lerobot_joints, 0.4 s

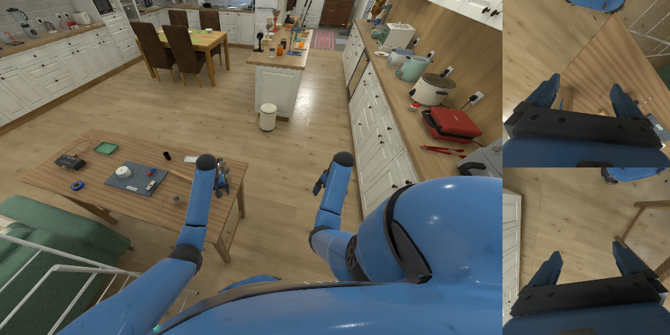R joints 40 16 98 0 -114 -40, 418 -499 176, 0 0 -100, 0 100 0, 94. L joints -23 25 89 0 -114 23, 532 21 205, 0 0 -100, 0 100 0, 94. Torso joints 831. Base. Camera 103 -21 901, 60 -18 -78, -29 -96 0
{"right_j1.pos": 40.1, "right_j2.pos": 16.0, "right_j3.pos": 97.5, "right_j4.pos": 0.0, "right_j5.pos": -113.5, "right_j6.pos": -40.1, "right_grip.pos": 100, "left_j1.pos": -23.4, "left_j2.pos": 25.1, "left_j3.pos": 89.1, "left_j4.pos": 0.0, "left_j5.pos": -114.2, "left_j6.pos": 23.4, "left_grip.pos": 100, "t1.pos": 830.7, "forward.pos": 0.0, "left.pos": 0.0, "turn_left.pos": 0.0}

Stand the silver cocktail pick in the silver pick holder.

{"right_j1.pos": 40.2, "right_j2.pos": 16.1, "right_j3.pos": 97.4, "right_j4.pos": 0.0, "right_j5.pos": -113.5, "right_j6.pos": -40.1, "right_grip.pos": 100, "left_j1.pos": -23.5, "left_j2.pos": 25.1, "left_j3.pos": 89.1, "left_j4.pos": -0.1, "left_j5.pos": -114.2, "left_j6.pos": 23.5, "left_grip.pos": 100, "t1.pos": 830.6, "forward.pos": 12.8, "left.pos": 30.6, "turn_left.pos": -5.9}
